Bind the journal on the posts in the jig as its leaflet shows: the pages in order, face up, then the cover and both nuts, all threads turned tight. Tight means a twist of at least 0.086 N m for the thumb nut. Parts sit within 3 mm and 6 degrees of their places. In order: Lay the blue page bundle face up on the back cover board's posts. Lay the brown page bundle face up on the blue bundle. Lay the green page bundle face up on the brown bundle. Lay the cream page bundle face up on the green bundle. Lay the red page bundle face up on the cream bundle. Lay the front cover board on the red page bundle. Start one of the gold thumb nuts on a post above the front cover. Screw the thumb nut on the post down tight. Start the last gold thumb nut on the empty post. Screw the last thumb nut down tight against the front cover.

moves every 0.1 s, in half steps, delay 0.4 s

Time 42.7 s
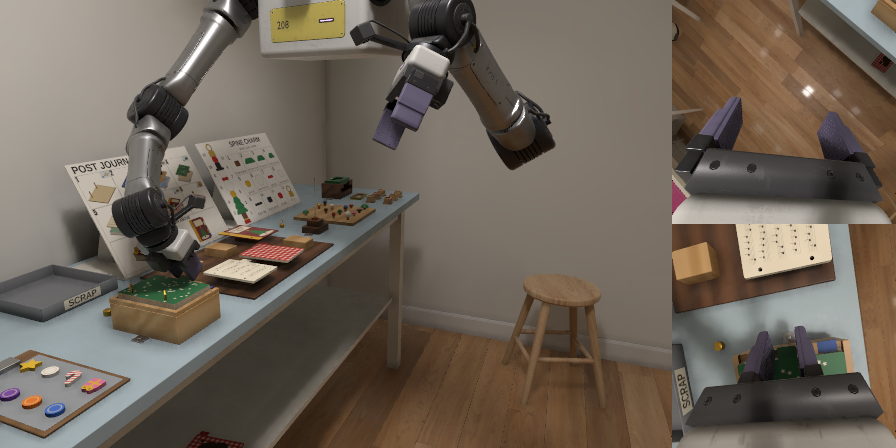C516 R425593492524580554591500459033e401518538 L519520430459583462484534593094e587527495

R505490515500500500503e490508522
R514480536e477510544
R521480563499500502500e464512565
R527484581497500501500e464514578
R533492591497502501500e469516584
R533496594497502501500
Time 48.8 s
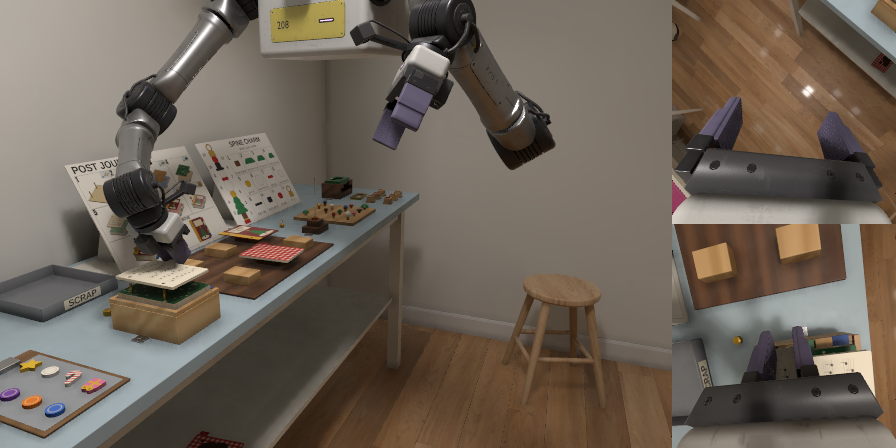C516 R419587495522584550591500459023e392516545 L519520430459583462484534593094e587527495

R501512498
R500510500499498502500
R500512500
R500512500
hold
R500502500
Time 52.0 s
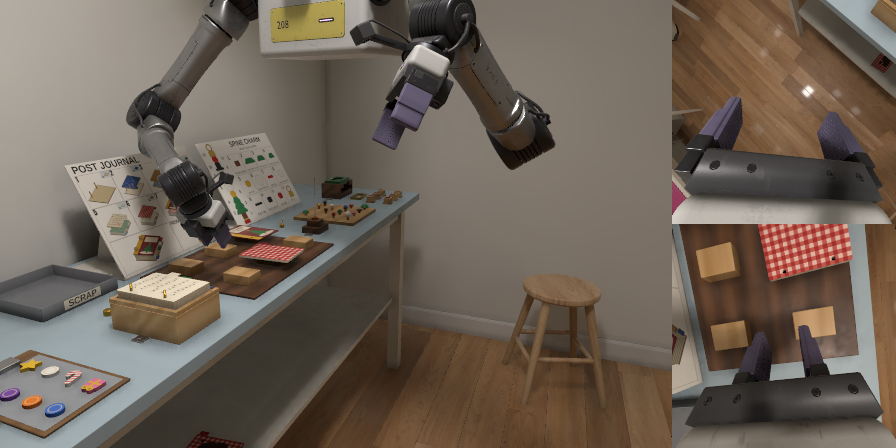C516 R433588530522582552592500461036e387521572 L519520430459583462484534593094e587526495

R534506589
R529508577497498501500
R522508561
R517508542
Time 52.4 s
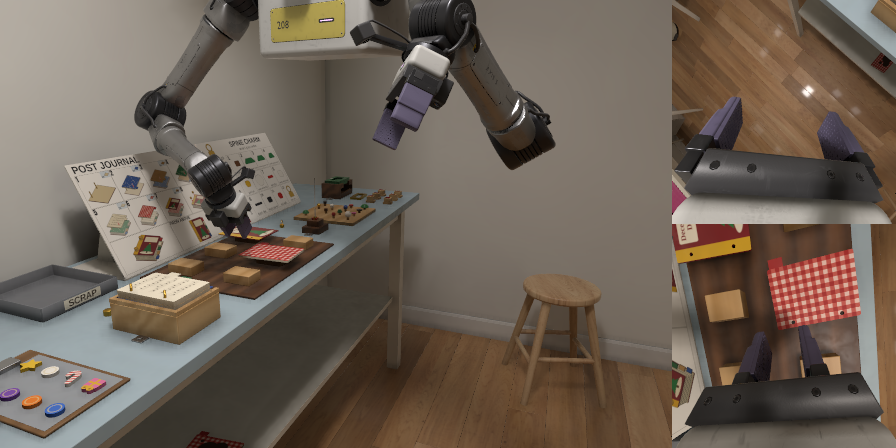C516 R441588551521584551592500462036e386521587 L519520430459583462484534593094e587527495

R510508527500500500500e508502521
R505506512
hold
hold
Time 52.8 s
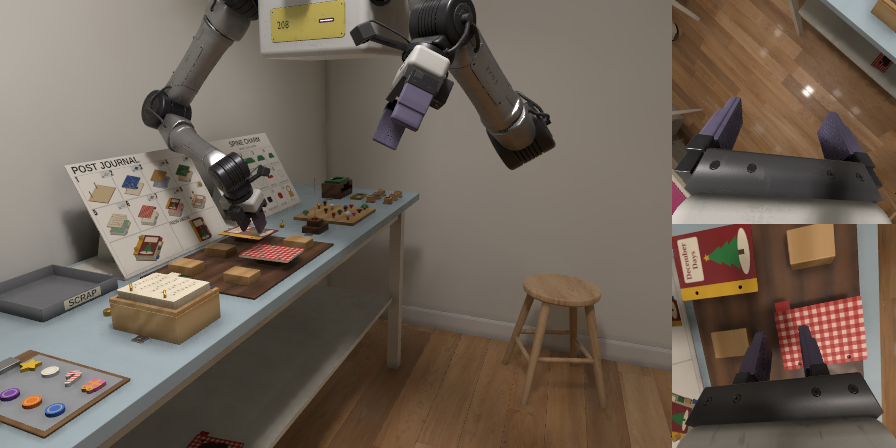C516 R447590567520585549593500463036e387520599 L519520430459583462484534593094e587527495

hold
hold
hold
hold
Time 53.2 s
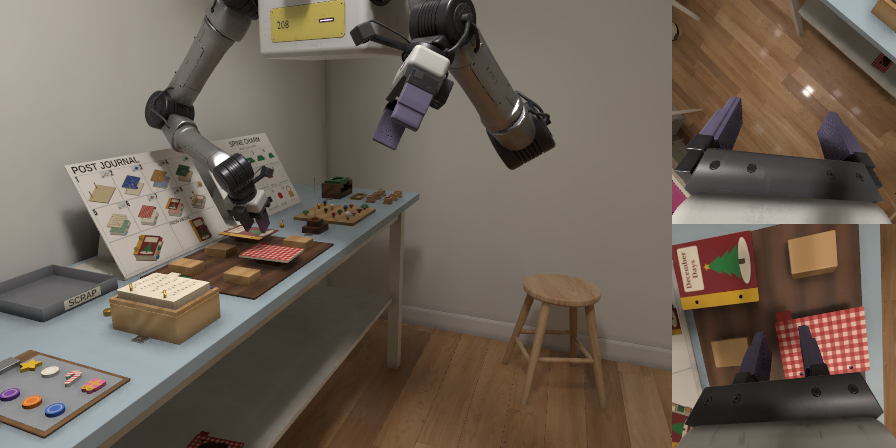C516 R448591569520585549593500463036e387520601 L519520430459583462484534593094e587527495

R504512514500498500500
R509526528
R516532540500496500500
R517534542
R512536535
R508534526
R506526513
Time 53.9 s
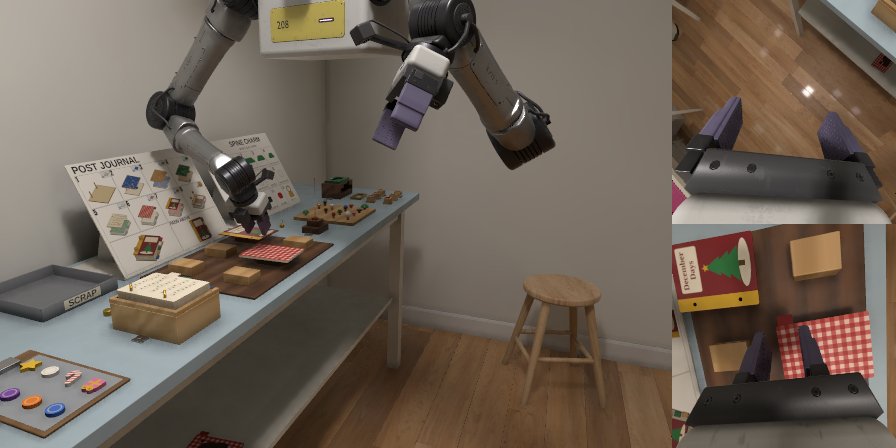C516 R449595573519585550593500464036e389521603 L519520430459583462484534593094e587527495

R503520506
hold
hold
hold
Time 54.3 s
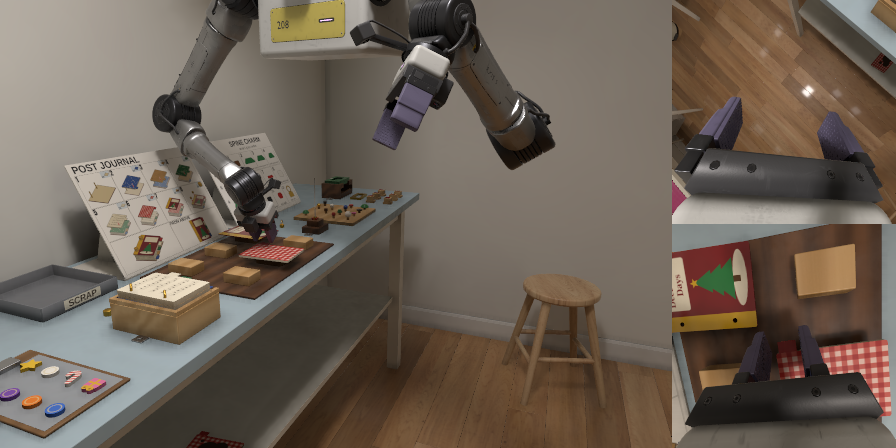C516 R452601579519585550594500465036e391522605 L519520430459583462484534593094e587527495

R498500499500500500464
hold
hold
hold
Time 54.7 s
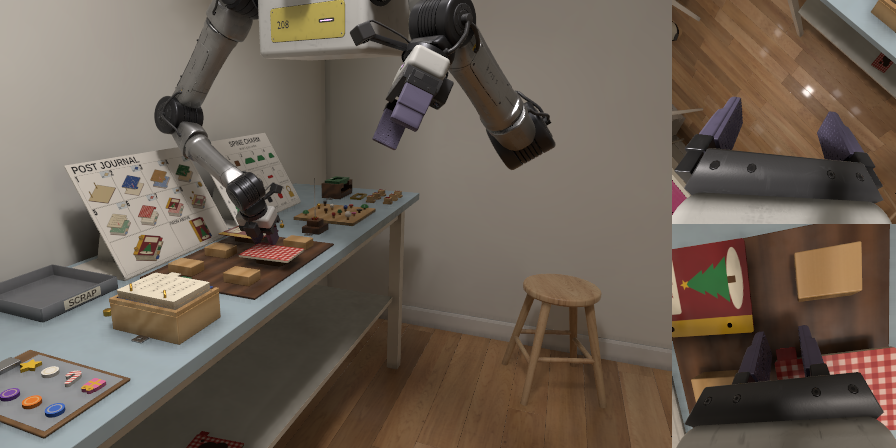C516 R452604580519585550594500465036e392523605 L519520430459583462484534593094e587527495

hold
hold
hold
hold
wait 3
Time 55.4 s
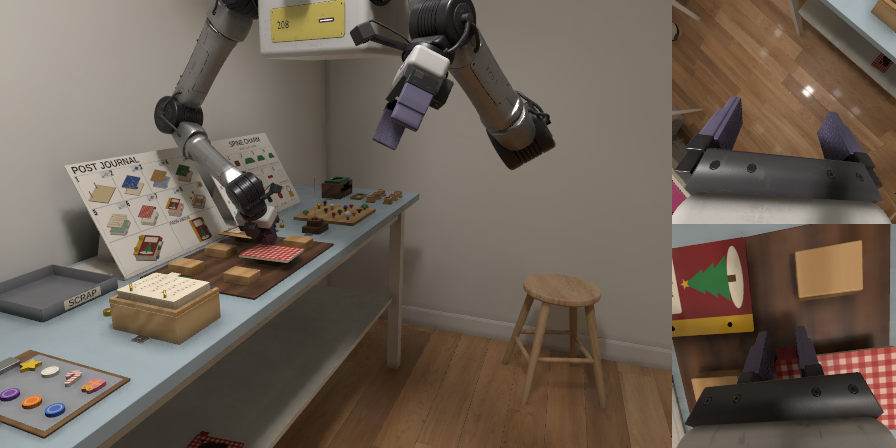C516 R452604580519585550594500465024e392523605 L519520430459583462484534593094e587527495

hold
R495484488
R488466470
R473460443
R465464424
R461468412500502500500
R458472409e488498453
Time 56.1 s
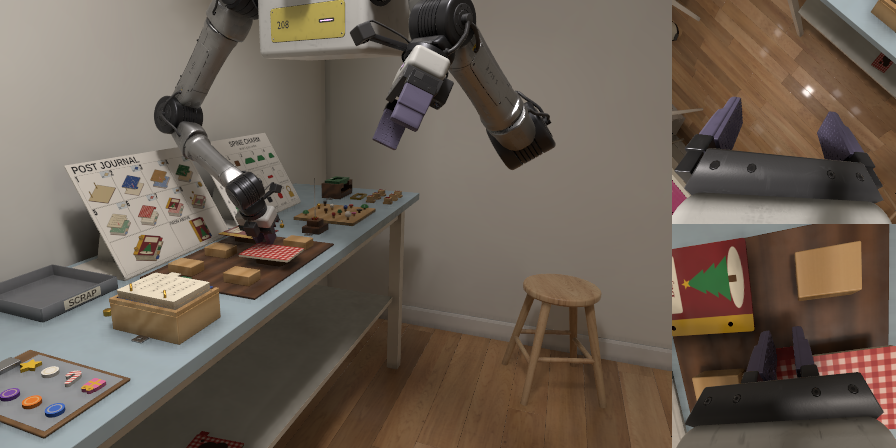C516 R451602578519585550594500465023e391522604 L519520430460583462484534593094e587527495

R457478408500502500500
R458482409500502500500
R458482406500502500500
R457484408
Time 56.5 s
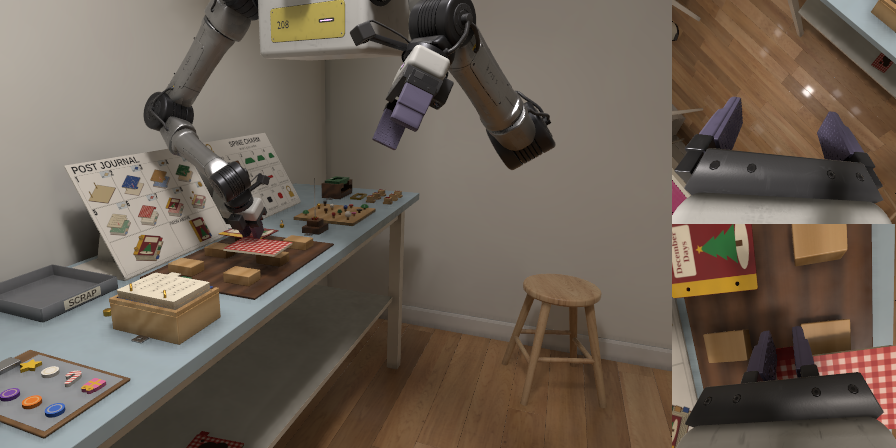C516 R443594561519585549593500464023e387521594 L519520430460583462484534593094e587527495

R458486409497502501500
R457486408497504501500
R458488406
R458490406500502500500e510496432
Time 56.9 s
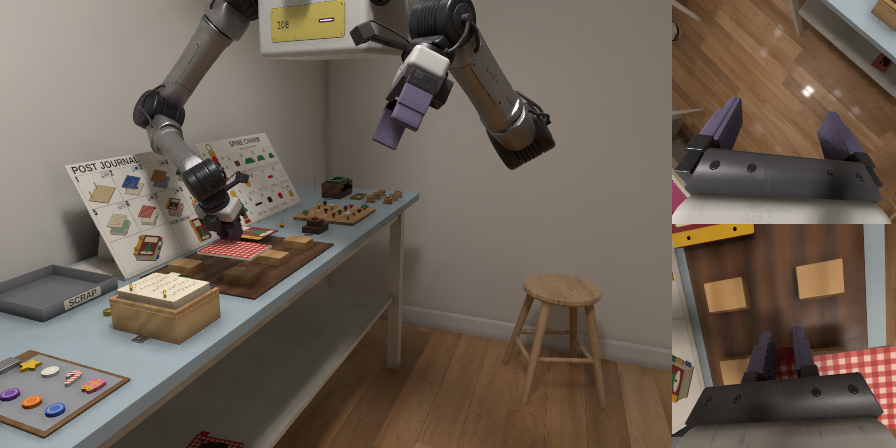C516 R434590541520585550593500463023e385520581 L519520430460583462484534593094e587527495

R458492406500502500500e514494432
R459494411500502500500
R463496421499502502500
R470500436
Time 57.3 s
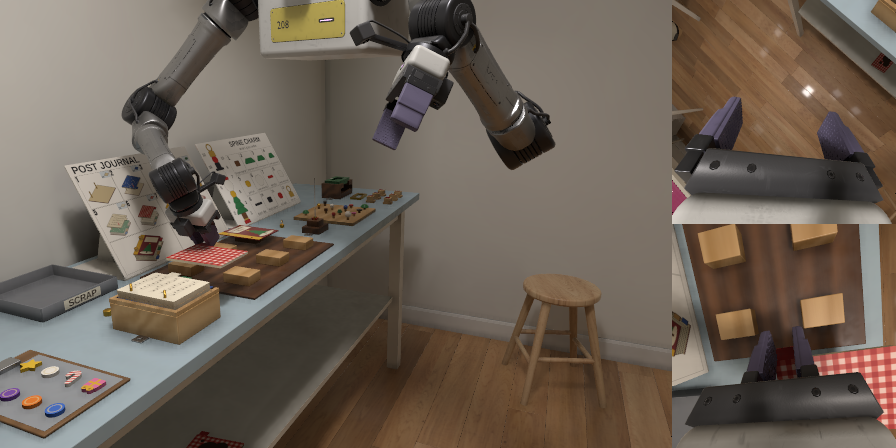C516 R424587521521585549592500461023e385518567 L519520430460583462484534593094e587527495

R480504456
R487504471
R494504487500502500500
hold
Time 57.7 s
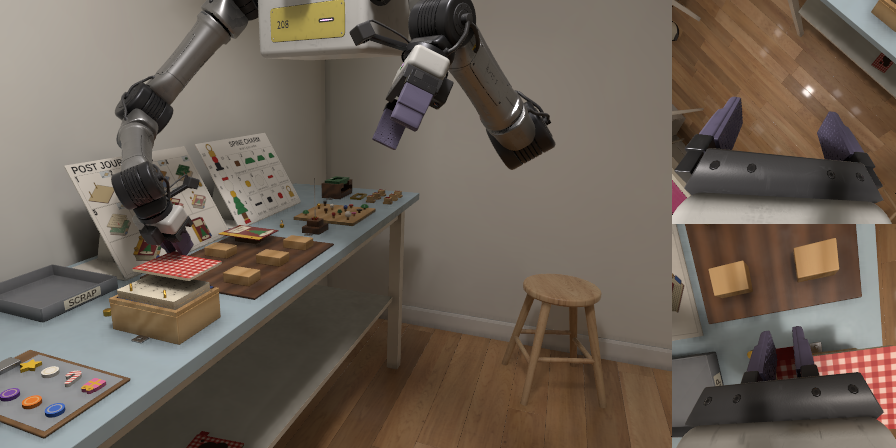C516 R416586503521585549591500459023e388516552 L519520430460583462484535593094e587526495

R500500500
hold
hold
hold
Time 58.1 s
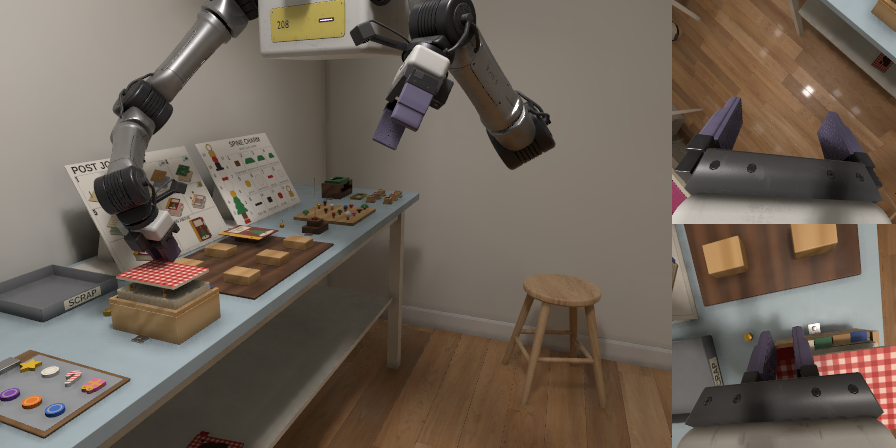C516 R413587497522585549591501458023e389515549 L519520430460583462484534593094e587526495

hold
R500506500
R500512500
R502512501
R500510500
R500512500
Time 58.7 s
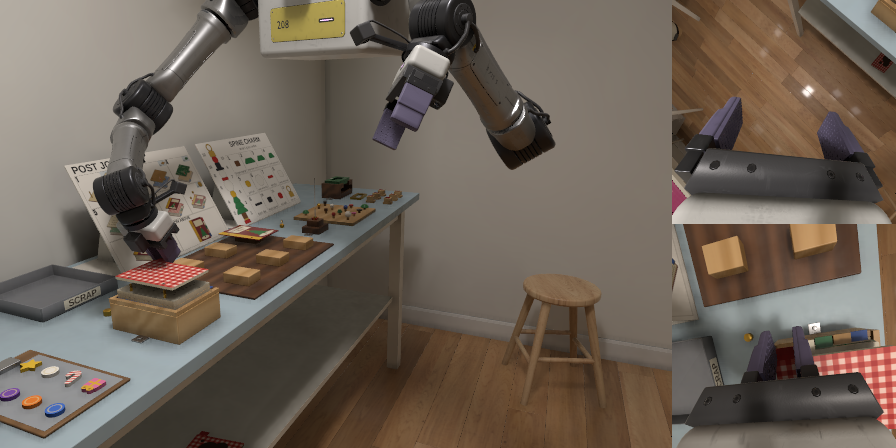C516 R413587497522585548591500458023e390515548 L519520430459583462484534593094e587526495

R500512500
hold
R498502499
hold
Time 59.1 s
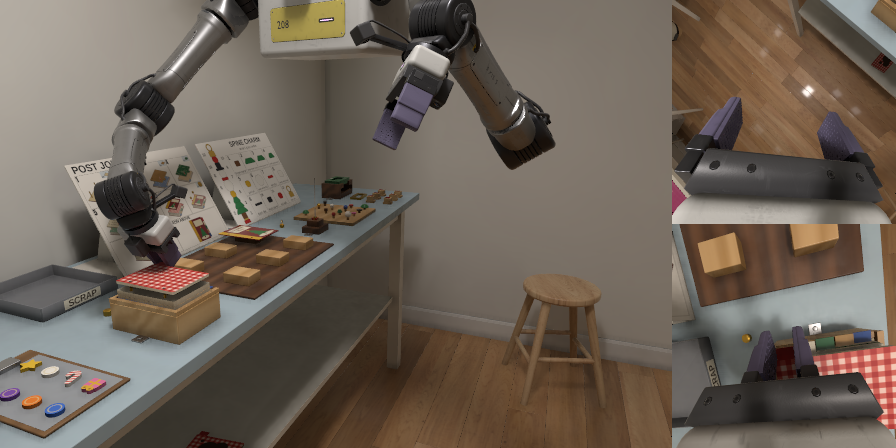C516 R413589497522585549591501458023e391516548 L519520430459583462484534593094e587526495

hold
R500498500504500498500
R500498500506500497500
R501498498506500497500
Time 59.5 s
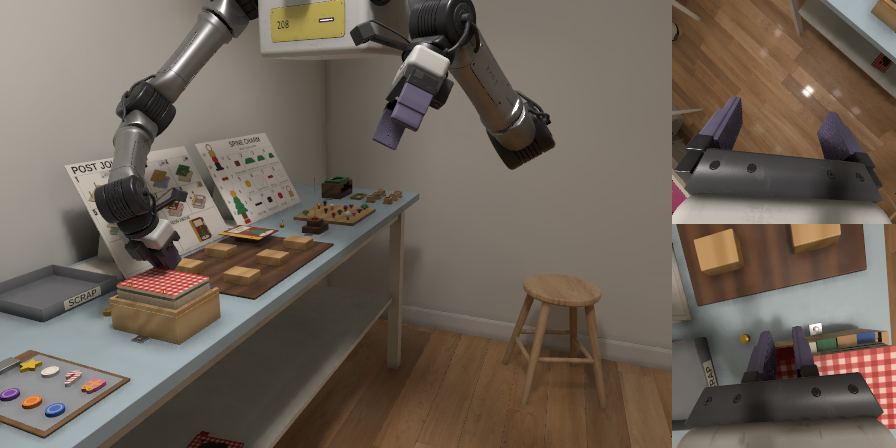C516 R413591497522585549591500458023e391516548 L519520430459583462484534593094e587526495

R501500498506500497510
hold
hold
hold
